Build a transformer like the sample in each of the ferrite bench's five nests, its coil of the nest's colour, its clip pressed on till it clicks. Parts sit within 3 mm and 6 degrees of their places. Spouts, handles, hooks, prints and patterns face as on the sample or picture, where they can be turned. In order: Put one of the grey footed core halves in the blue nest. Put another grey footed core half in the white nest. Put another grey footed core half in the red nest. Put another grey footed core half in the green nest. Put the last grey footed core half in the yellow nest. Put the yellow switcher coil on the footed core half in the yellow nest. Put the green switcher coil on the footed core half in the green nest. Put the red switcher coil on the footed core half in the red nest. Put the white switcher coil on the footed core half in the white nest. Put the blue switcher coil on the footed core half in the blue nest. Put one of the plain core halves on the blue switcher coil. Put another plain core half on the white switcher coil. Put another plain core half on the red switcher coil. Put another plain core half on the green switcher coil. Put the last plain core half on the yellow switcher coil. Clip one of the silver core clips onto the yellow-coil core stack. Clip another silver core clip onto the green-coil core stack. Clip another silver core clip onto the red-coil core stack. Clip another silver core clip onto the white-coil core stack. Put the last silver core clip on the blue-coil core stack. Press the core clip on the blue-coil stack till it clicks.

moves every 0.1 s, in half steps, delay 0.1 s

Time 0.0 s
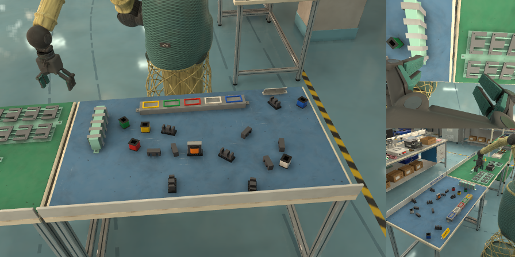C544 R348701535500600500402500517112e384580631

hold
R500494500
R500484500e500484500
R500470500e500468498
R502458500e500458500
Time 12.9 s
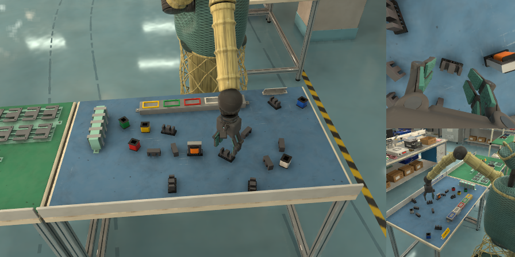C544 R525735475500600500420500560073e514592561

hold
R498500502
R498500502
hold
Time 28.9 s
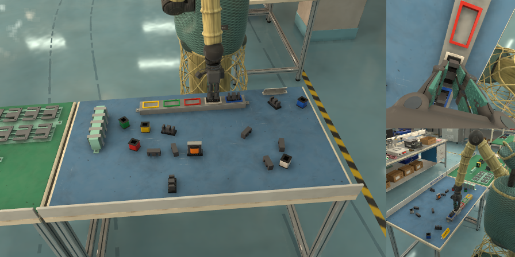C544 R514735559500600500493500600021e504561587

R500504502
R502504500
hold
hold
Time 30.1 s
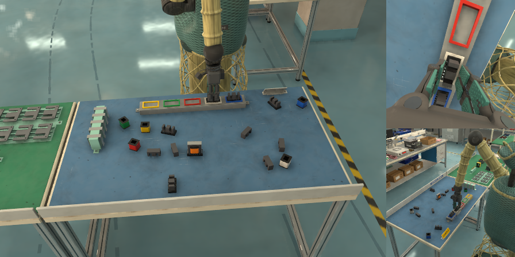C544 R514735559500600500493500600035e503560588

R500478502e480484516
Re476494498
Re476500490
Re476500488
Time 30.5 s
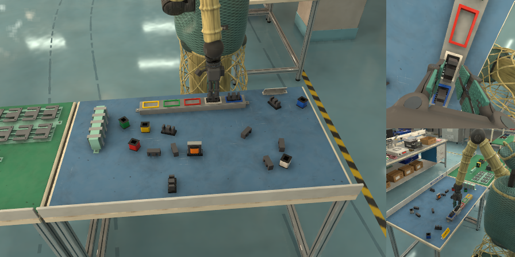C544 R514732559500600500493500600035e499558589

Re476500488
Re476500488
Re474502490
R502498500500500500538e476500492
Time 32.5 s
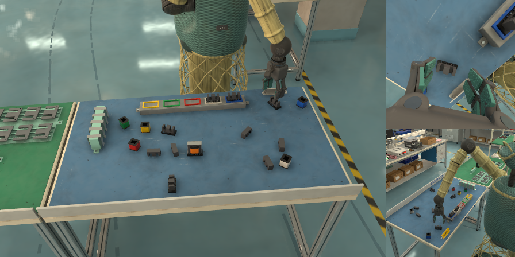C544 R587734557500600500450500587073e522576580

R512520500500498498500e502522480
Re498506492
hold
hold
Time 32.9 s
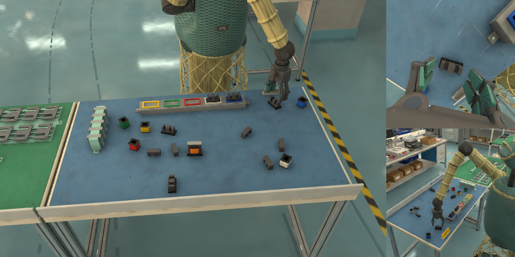C544 R588736557500600500449500586073e523579577

R498512500
R496524500
R498530500
R500530500e508522484
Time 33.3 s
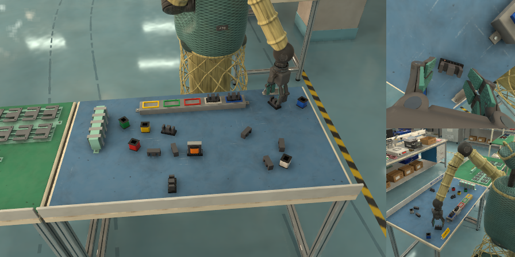C544 R588740557500600500450500586073e525581576

R500526500e500522478
R500518498e498516484
R500512500e500510492
R500506502e502504498
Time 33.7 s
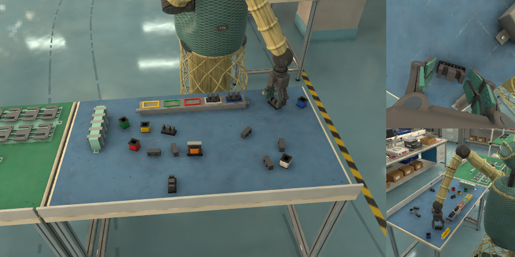C544 R588744557500600500450500586073e525585572

Re502500500
hold
hold
R500500500500500500460
R500500500500500500460
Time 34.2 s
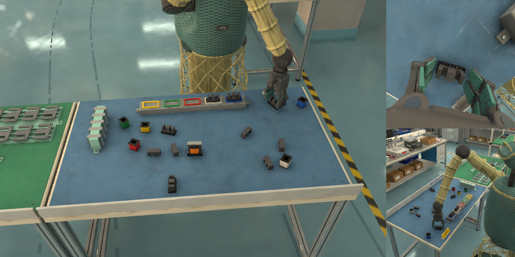C544 R588745557500600500450500586073e525585572

R500500500500500500460
R500500500500500500460
R500500500498500500490
R500500500498500500490
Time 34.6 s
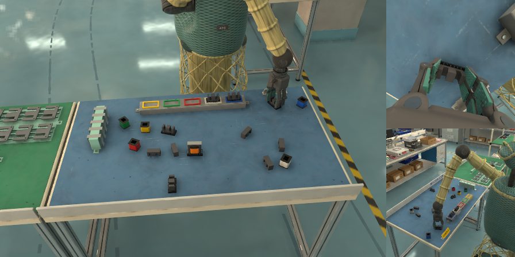C544 R588745557500600500450500586054e526585573

R500490500500500500490
R498474500
R486450500500494500500e458470502
R466426502500486500500e428454502
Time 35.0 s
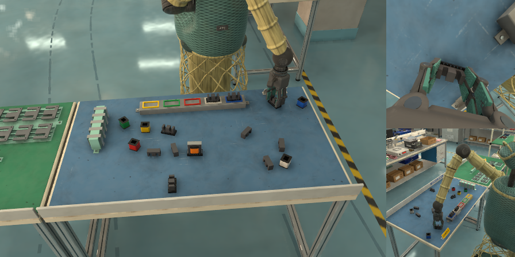C544 R587739557500600500448501585054e521581574

R440422502500478500500e408448500
R418436500500470500500e396456494
R406456500502466502500
R400470500502466502500
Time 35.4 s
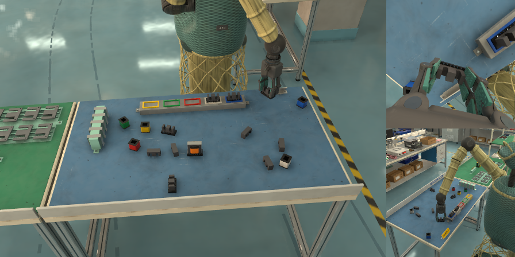C544 R573726557501600499434501575054e500571573

R396480500500466502500e398478494
R392488502500466502500e398486492
R392492500500466502500e398490494
R392494500500466502500e396494496
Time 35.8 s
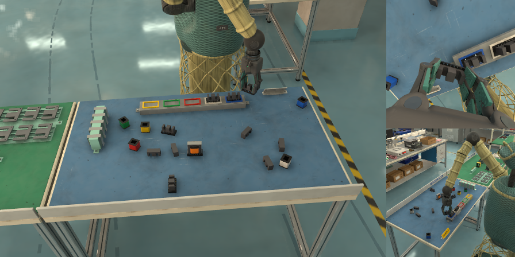C544 R547722557501600499415501552054e477567572

R392496500502466502500
R394498500502466502500
R394498500500466502500e392504510
R392496500498466502500e386506516
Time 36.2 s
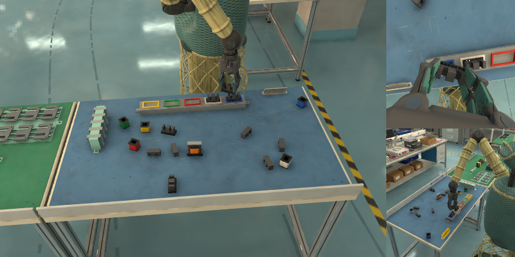C544 R526721557501600500405501531054e452567573

R392498500500466502500e384510518
R392504500500466502500e386516522
R396514500500470502500e396522520
R402528500500472502500e414526514
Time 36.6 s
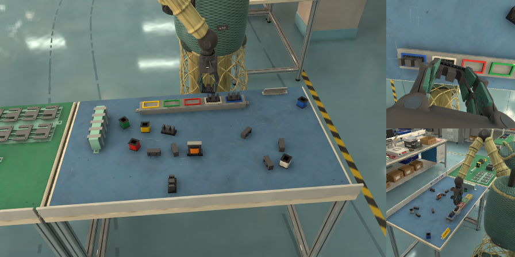C544 R502722557501600500400501506054e427571577

R424538500500480502500e448524502
R458542500500490502500e488520488
R484532500e510512482
Re510504490
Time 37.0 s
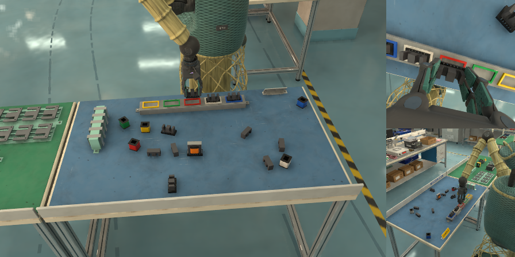C544 R489730557501600500400501493054e420576576

R500500500
hold
hold
R504510500
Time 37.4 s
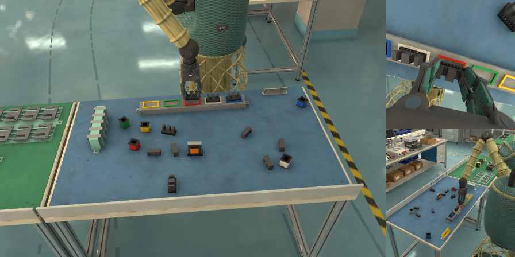C544 R488731557500600500400500493054e421575576

R504520500
R502518500
R500512500
R500508500
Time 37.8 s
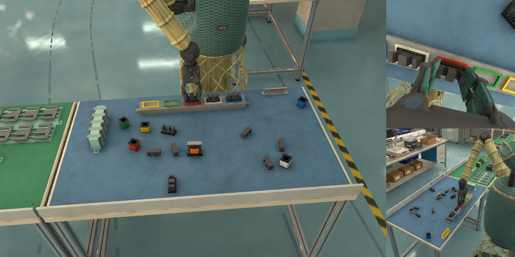C544 R489734557500600500400500493054e424577573

R502508500
R502508500
R500508500e502508494
R500506500e500508494
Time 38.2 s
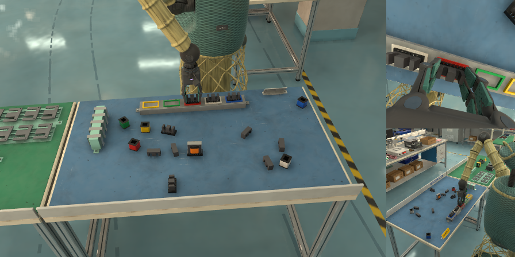C544 R489737557500600500400500493054e425578571

R500504500e502504496
Re504504498
hold
hold
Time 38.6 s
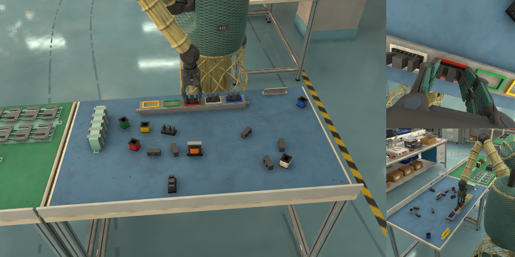C544 R489737557501600500400501493054e425578571

R500504500500500502515
hold
hold
R500498500498500500500
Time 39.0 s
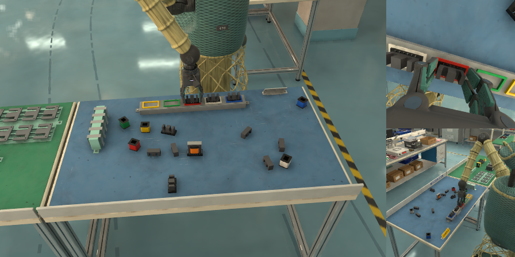C544 R489738557500600500400500493070e426579570

R500496502
R502482502
R502466496
R496460478500496500500e460494526
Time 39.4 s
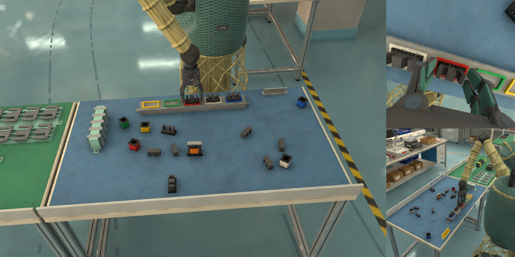C544 R489734557500600500400500493070e424576573

R492464456500492500504e450508520
R488478428502482500500e450526504
R488490410502472500500e456540490
R486498408500466500500e462544482
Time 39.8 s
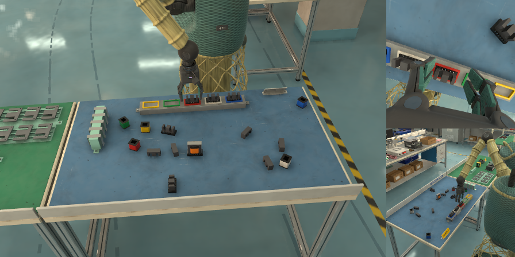C544 R487728542500600501402500480074e413581575

R486500412498464500500e470542480
R486500414498464500500e476542480
R488500414498464500500e480542480
R488500412498462500500e484542478
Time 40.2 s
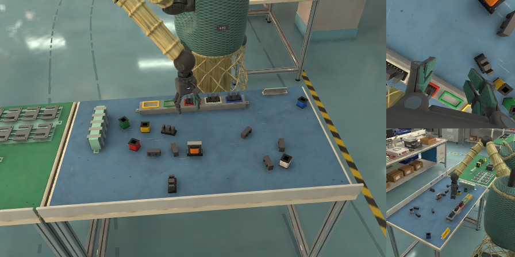C544 R484728525500600500410501457074e407591570

R488500412500462500500e490540476
R486500414500464502500e494540476
R488500414498464502500e496538476
R488500414498464500500e498538476
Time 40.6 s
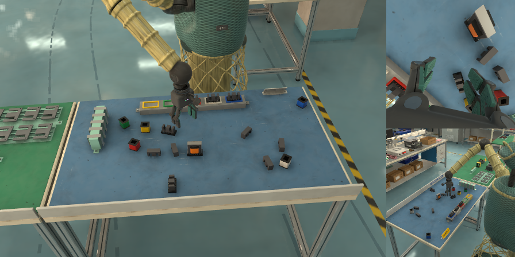C544 R481729506500600501426501433074e405600565

R486500414498464500500e502538476
R486500414498462500500e506538474
R488498412498462500500e510538472
R488498412498464500500e514538472
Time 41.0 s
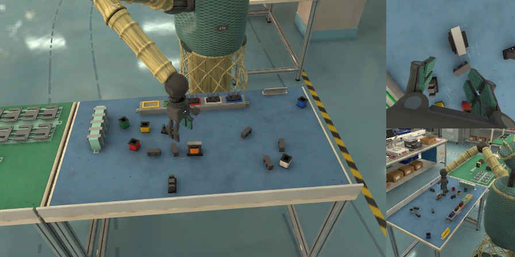C544 R478729486500600501448501415074e406609559

R488500414498464500500e518538472
R488500414498462500500e520538470
R488500412498462500500e524540468
R488500412498464502500e528542468
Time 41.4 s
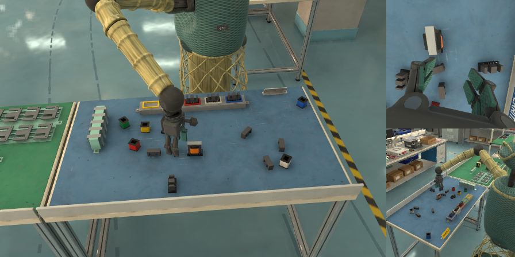C544 R474729467501600501474501403074e411618552

R488504414498464502500
R488510412498466500500
R490520414498472500500
R492530438498482500500
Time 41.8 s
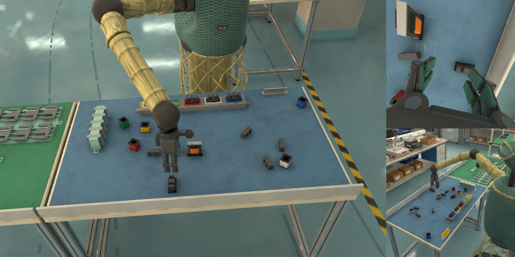C544 R471730447500600501500501400074e420629544

R498532466
R500518486
R502504498
hold
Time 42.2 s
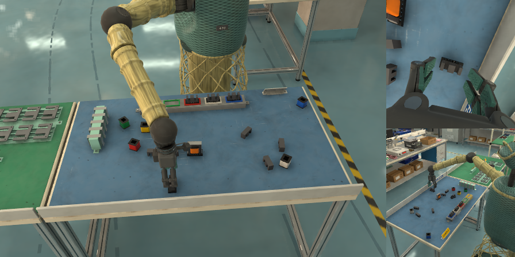C544 R470736440501600501505501400074e423634542

hold
hold
hold
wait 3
R502510500
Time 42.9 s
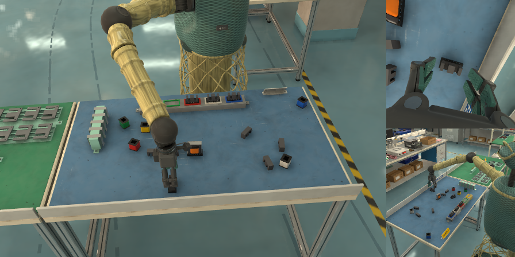C544 R470736441500600500505500400074e423633542

R504524498e502518496
R502532498e502524494
R500530500
R502524502
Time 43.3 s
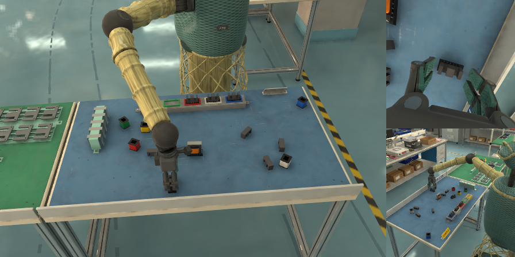C544 R471742440500600500505500400074e423637541

R502518500
R500510500
R500504500
hold
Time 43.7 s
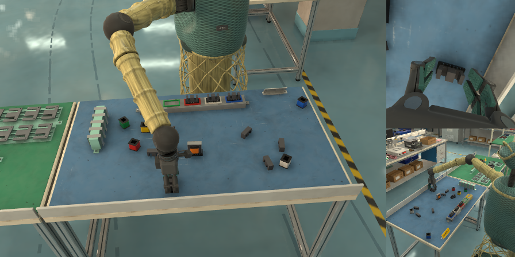C544 R471745440500600500505500400074e424639540

R500500502500500500460
R500500502500500500460
R500498500500500500460
R502498500500500500460
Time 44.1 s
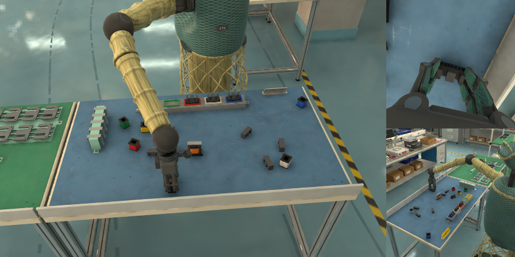C544 R471745440501600500505500400054e424639540

R502494500500500502490
R502478502500500502490
R500458508498502500490
R498434528498512500500e468452524
